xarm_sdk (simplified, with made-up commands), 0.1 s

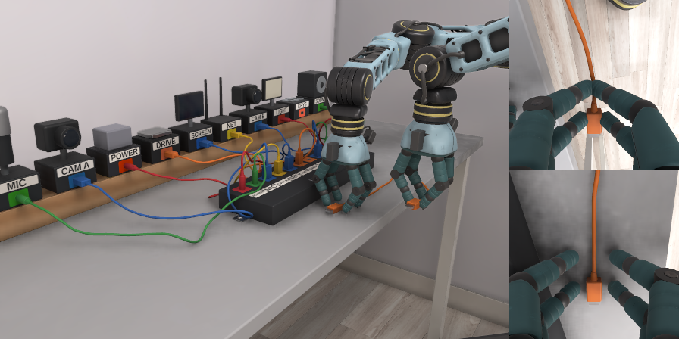R 562 -1 17, 0 0 -100, -58 82 0, 29, tips 18 -22 131, 19 23 131, -19 22 131, -19 -22 131. L 461 110 61, 0 0 -100, -55 83 0, 0, tips 19 3 131, 19 -7 132, -19 -13 131, -19 13 131. Base. Camera 887 817 369, -17 -93 -32, -98 18 0
right.set_servo_cartesian([562.5, -0.6, 16.8, -179.9, -0.1, -144.7])
right.set_gripper_position(218)
right.move_thumb(18.3, -22.2, 131.5)
right.move_index(18.6, 22.6, 131.1)
right.move_middle(-18.6, 22.3, 131.4)
right.move_ring(-18.6, -22.4, 130.8)
left.set_servo_cartesian([461.3, 109.5, 61.5, 179.9, 0.0, -146.6])
left.set_gripper_position(0)
left.move_thumb(18.6, 2.5, 131.3)
left.move_index(18.6, -6.8, 131.5)
left.move_middle(-18.6, -12.8, 130.8)
left.move_ring(-18.6, 13.1, 130.9)
base.move(0.0, 0.0, 0.0)

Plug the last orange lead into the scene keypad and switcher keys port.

right.set_servo_cartesian([562.7, -0.9, 12.8, -179.9, 0.0, -144.7])
right.set_gripper_position(215)
right.move_thumb(18.3, -22.3, 131.4)
right.move_index(18.6, 22.7, 131.0)
right.move_middle(-18.6, 22.4, 131.4)
right.move_ring(-18.6, -22.1, 130.8)
left.set_servo_cartesian([461.3, 109.2, 61.7, 179.9, 0.0, -146.6])
left.move_thumb(18.9, -31.7, 103.8)
left.move_index(18.6, 38.3, 88.4)
left.move_middle(-18.6, 32.7, 92.2)
left.move_ring(-18.6, -32.6, 92.2)
base.move(-0.1, 0.0, 0.0)
